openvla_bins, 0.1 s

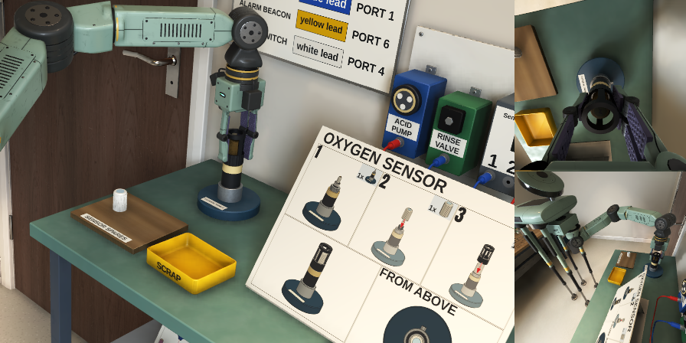R -46 -43 1439, -11 91 41, 77 -19 61, 40. Base. Camera 688, 11 -90 -41

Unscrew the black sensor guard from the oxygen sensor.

128 127 128 130 109 119 66 128 128 128
